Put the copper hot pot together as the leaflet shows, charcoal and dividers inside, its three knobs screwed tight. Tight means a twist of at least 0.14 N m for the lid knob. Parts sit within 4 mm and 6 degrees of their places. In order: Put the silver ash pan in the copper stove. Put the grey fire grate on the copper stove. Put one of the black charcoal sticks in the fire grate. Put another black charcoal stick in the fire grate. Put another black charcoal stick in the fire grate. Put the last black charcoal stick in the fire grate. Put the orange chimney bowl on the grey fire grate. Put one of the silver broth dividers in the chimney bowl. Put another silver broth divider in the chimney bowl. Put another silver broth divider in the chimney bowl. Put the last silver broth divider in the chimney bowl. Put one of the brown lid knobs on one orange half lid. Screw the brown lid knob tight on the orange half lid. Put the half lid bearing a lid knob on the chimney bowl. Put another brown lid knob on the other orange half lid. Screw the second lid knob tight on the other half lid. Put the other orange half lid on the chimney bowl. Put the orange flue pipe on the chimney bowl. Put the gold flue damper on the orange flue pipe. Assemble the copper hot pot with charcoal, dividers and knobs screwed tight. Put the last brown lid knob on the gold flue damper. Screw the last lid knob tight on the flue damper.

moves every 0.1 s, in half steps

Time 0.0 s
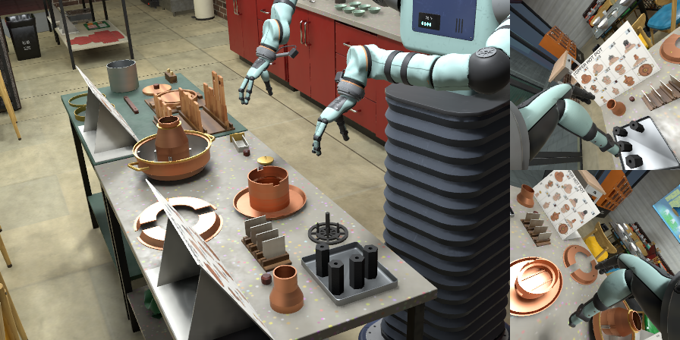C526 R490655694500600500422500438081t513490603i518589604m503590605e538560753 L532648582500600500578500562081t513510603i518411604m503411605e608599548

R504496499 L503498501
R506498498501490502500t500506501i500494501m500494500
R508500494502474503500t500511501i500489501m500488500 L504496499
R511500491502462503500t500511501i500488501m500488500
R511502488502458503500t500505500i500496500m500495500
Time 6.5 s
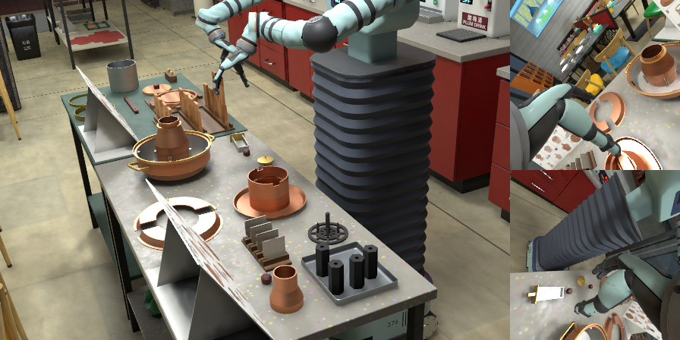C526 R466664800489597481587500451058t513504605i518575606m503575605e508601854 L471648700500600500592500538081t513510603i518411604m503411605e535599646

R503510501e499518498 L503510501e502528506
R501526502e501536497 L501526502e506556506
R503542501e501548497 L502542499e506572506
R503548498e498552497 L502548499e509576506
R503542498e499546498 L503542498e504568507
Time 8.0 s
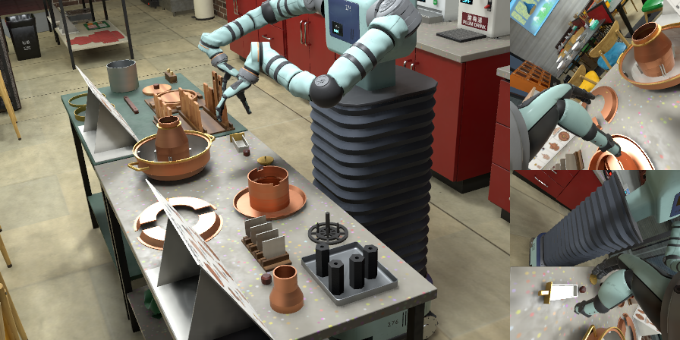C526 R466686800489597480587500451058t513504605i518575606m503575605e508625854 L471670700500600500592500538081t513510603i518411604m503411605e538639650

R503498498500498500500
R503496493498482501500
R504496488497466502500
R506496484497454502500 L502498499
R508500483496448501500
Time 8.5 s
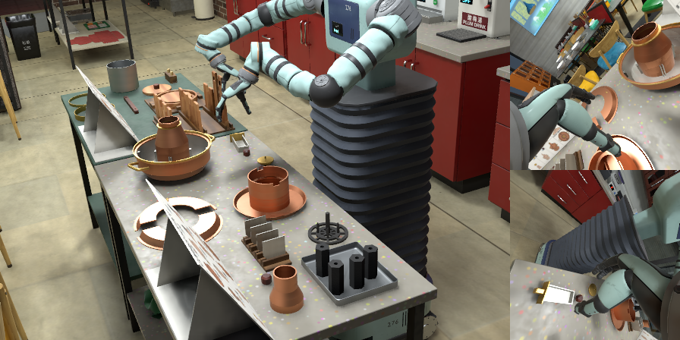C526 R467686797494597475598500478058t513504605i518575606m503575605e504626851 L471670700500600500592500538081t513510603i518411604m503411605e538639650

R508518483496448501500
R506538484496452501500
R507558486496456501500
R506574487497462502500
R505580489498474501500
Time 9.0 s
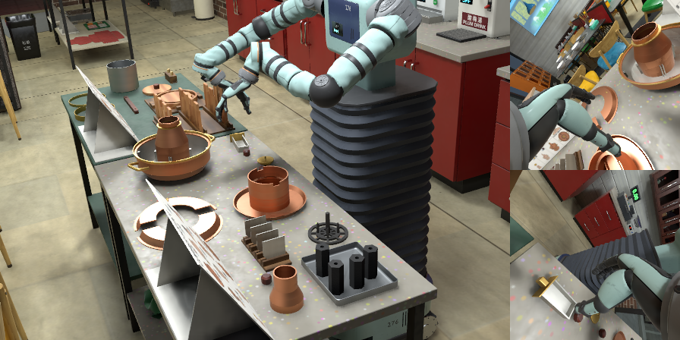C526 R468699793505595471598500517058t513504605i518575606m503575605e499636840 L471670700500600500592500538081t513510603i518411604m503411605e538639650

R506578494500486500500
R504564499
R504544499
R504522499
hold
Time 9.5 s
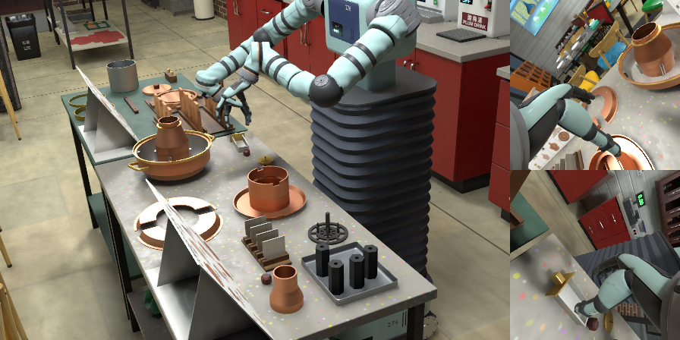C526 R469715793508595471597499524058t513504605i518575606m503575605e500645832 L471670700500600500592500538081t513510603i518411604m503411605e538639650

hold
hold
hold
R502496499
R502494499
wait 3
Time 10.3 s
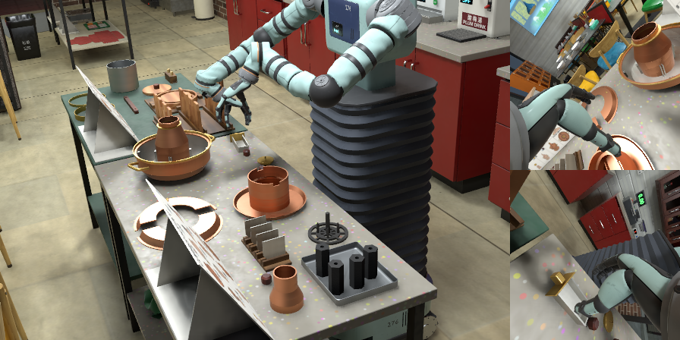C526 R468714793507595471597500524058t513504605i518575606m503575605e500645832 L471670700500600500592500538081t513510603i518411604m503411605e538639650

R501518502
R498540501501502502500
R500550500
R502550499t500501500i500499500m500497500
R502542499t500507500i500493500m500492500
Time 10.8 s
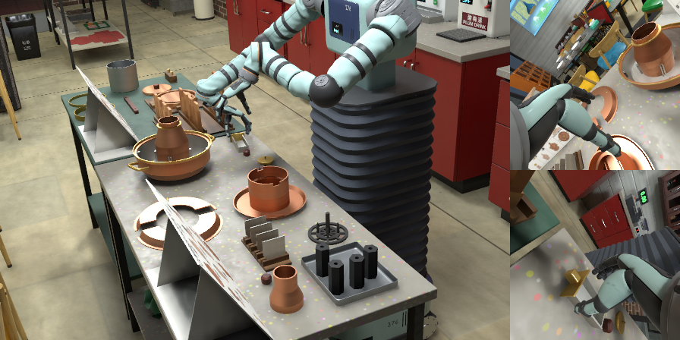C526 R468725793507595471597500523058t513504605i518575606m503574605e500651826 L471670700500600500592500538081t513510603i518411604m503411605e538639650

R503530501t500511500i500490500m500488500
R503514501t500510500i500490500m500488500
Rt500510500m500495500
Rt500498500i500499500m500499500
Rt501507499i500495499m500497499
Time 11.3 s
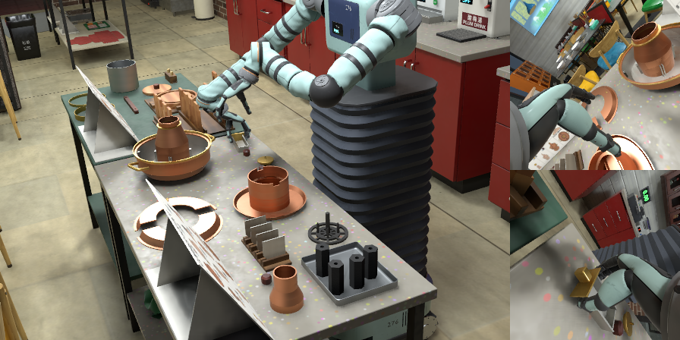C526 R468730793506596471597500523041t512512605i518565606m503564606e501653823 L471670700500600500592500538081t513510603i518411604m503411605e538639650

Rt501516497i500490498m500494498
Rt502523495i500486497m500492498
Rm500492498
Rt502523495i499485497m500490498
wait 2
R504470495 L528504481
R506446491500504500500 L554512462
R518440473500510500500 L569514449
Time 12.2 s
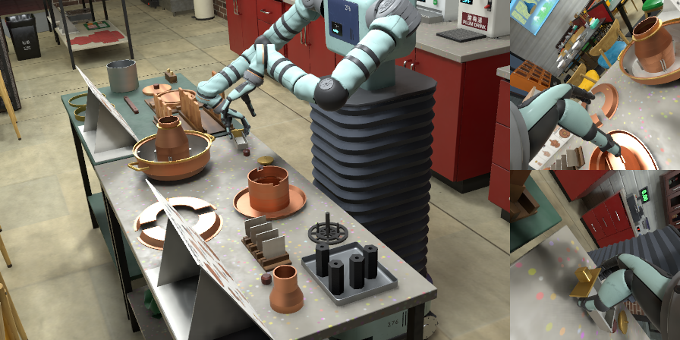C526 R468724792506596472598500522038t513513605i517563605m503563606e501650827 L476672696500600500592500538081t513510603i518411604m503411605e543641645

R530444456499516498500 L576516442
R539452443499522498500 L580520439
R543460435499526498500 L580520439
R548470427499528498500 L579520442
R552476419497530499500t500523494i500486497e522522497 L579520442e586486445
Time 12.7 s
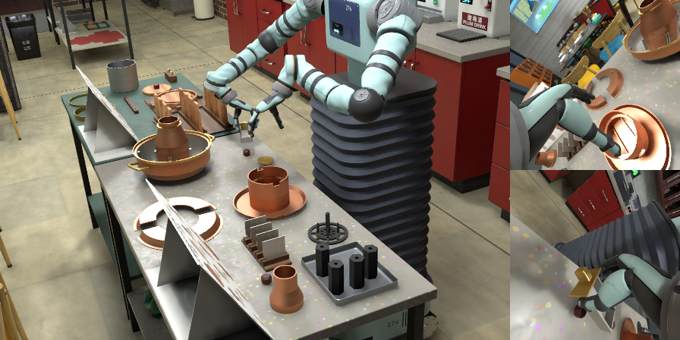C526 R478713776500596472600501501038t513513605i517563605m503563606e504649833 L497677680500600500592500538081t513510603i518411604m503411605e564644629

R556478414496532498500e526528492 L578520440
R556476412498534497500e523528487 L580518439
R558476411499536498500 L580518439
R558476411497536499500 L579520442
R558476411497534499500 L578520443
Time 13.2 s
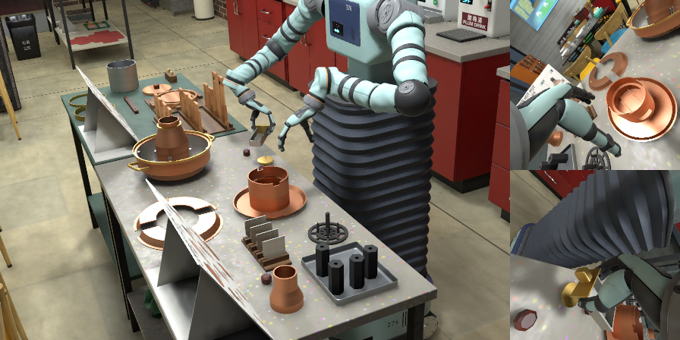C526 R493707752491596472595500469038t512513604i518562605m503563606e510657830 L519683663500600500592500538081t513510603i518411604m503411605e591635617

R558476411499534498500 L578518443
R556478412497534499500e525538459 L578518443
R556478412497534499500e530542451 L576518444
R558476411497534499500e530538444 L576518444
R557476409497534499500e533536437 L578520443
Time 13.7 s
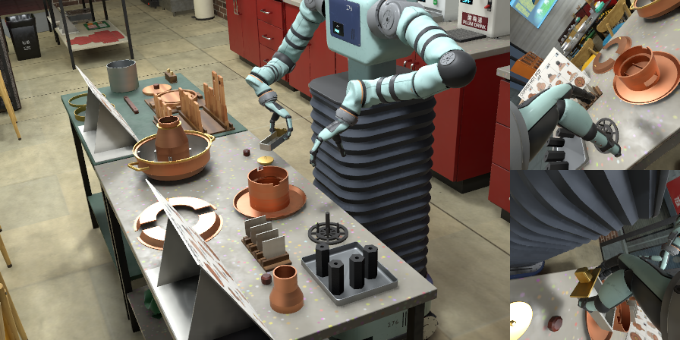C526 R508702727483596476580499440038t512513604i518562605m503563606e517666818 L540689647500600500592500538081t513510603i518411604m503411605e615615613

R555474410497536499500e538536431 L578518443
R556476412497536499500e542534426 L578518443
R556478414498532501500e548530424 L576518444
R552482419498530501500e536518428 L572516449
R551488422498532501500e509504434 L558512461
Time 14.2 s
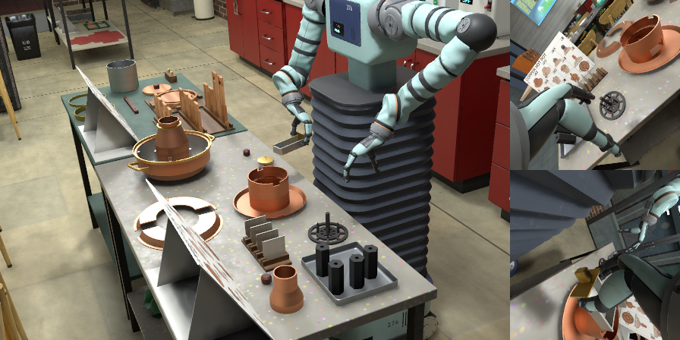C526 R522697703477596483557499418038t512513604i518562605m503563606e527674797 L561695631500600500592500538081t513510603i518411604m503411605e624595615

R550494423497530499500e494496437 L540508473
R542508433497526499500e502496441 L520502487
R535524445498522501500e524502453 L505498497
R527540458498516501500
R520556472497510499500
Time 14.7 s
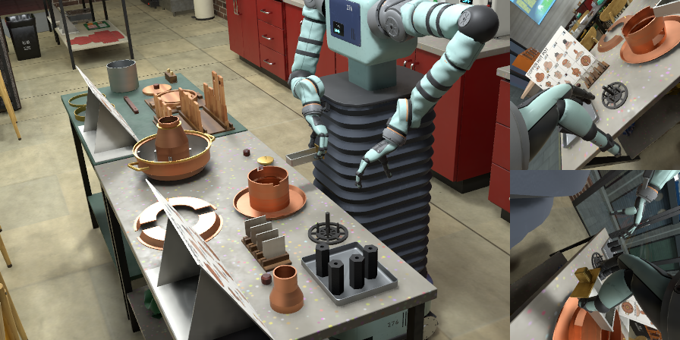C526 R532701687473596488538499407038t512513604i518562605m503563606e530674783 L566696626500600500592500538081t513510603i518411604m503411605e625592616

R511572488
R503578498498502501500
R501566502
R499548503
R499524503
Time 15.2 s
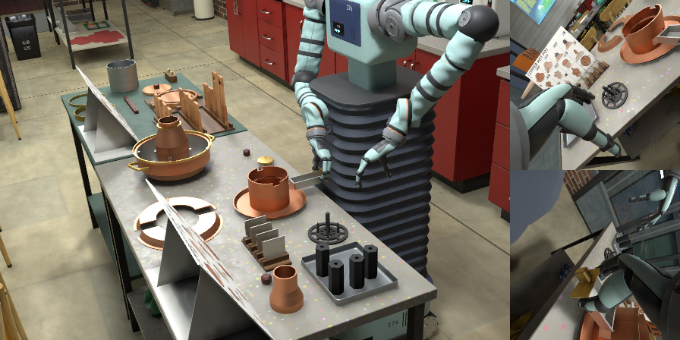C526 R533721684473596488534498406038t512513604i518562605m503563606e532675783 L566696627500600500592500538081t513510603i518411604m503411605e625592616

hold
R501498502
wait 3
R499498503 L499496503
R498498504 L498494504
Rt502523495m501490497
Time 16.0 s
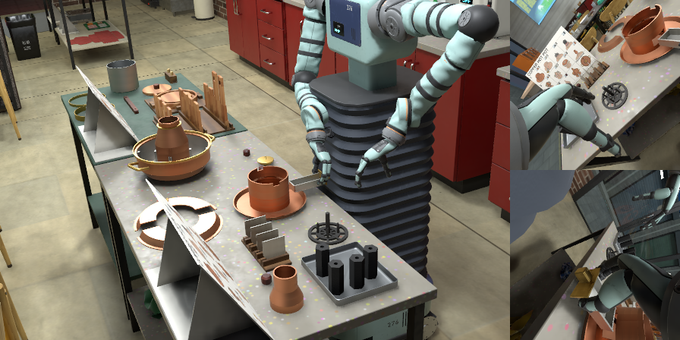C526 R533723684473595488535498406038t512513604i518562605m503563606e532675783 L566696627500600500592500538081t513510603i518411604m503411605e625591616

hold
hold
R499498503
R498500504498498501500
R496500505
R496502505498498501500
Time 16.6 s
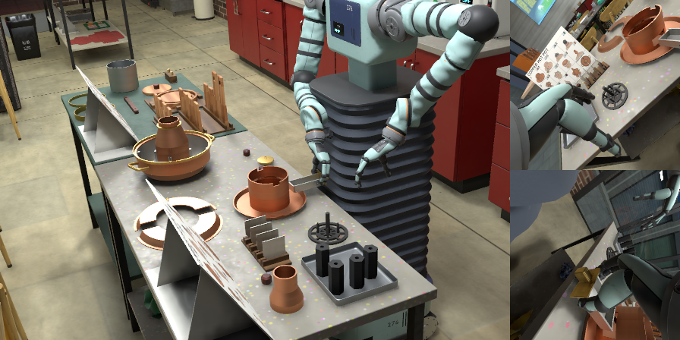C526 R533723685472595487536498407038t512512604i518562605m504563606e531675784 L566696627500600500592500538081t513510603i518411604m503411605e625591616

R495502503498498504500
R495502503
R495500503498498501500
R493498500
R490498499
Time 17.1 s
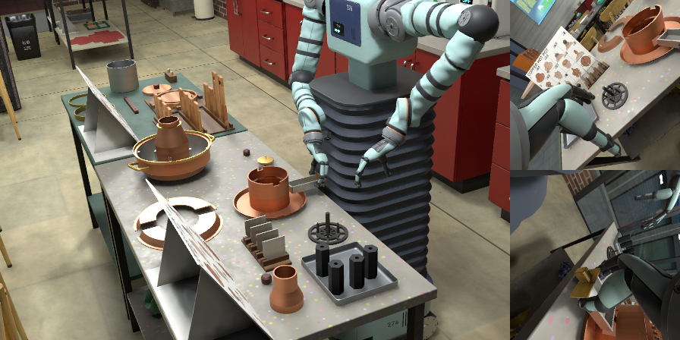C526 R531724685471595486537497407038t512512604i518562605m504563606e530674784 L566696627500600500592500538081t513510603i518411604m503411605e625591616

R489498498
R491496497
R491496497
R491496497
R492496498
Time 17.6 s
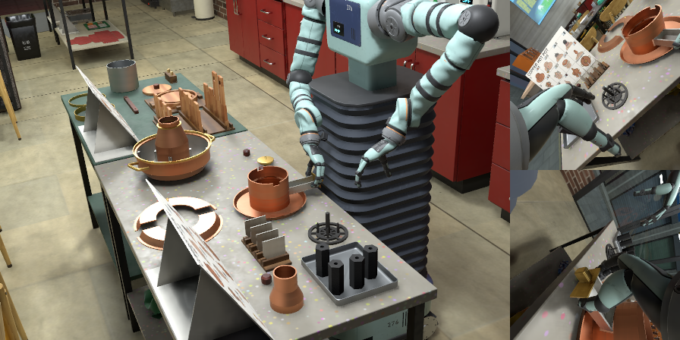C526 R528724683471595486537497407038t512512604i518562605m504563606e528673783 L566696627500600500592500538081t513510603i518411604m503411605e625591616

R492496498
R489498498
R489498498
R492496498
R492496498
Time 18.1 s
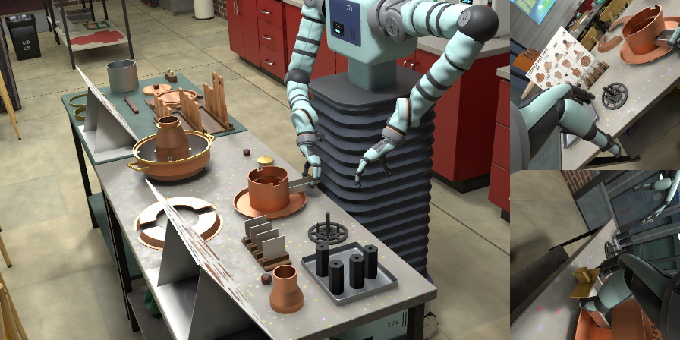C526 R525724682471595486537497407038t512512604i518562605m504563606e526673782 L566696627500600500592500538081t513510603i518411604m503411605e625591616

R491496497
R491496497
R492496498
R492498498t503523495
R491498497
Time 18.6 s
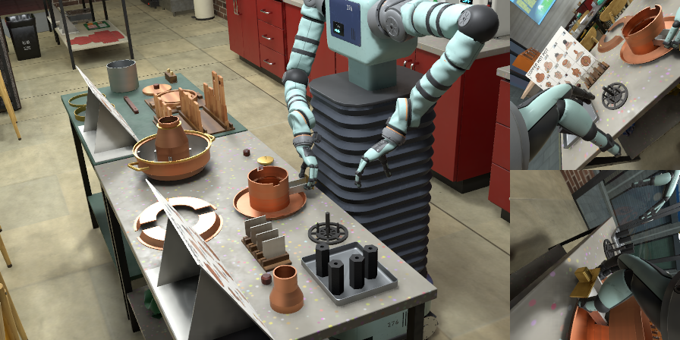C526 R522724681471595486537497407038t513512604i518562605m504563605e524672780 L566696627500600500592500538081t513510603i518411604m503411605e625591616

R491496497
R490496499
R490496499
R492496498
R491498497
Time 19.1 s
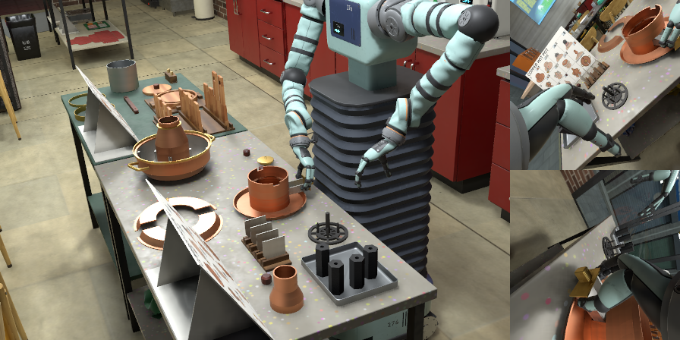C526 R519724680471595486537497407038t513512604i518562605m504563605e522671779 L566696627500600500592500538081t513510603i518411604m503411605e625591616

R489498498
R489496498
R492496498
R492496498
R492496498
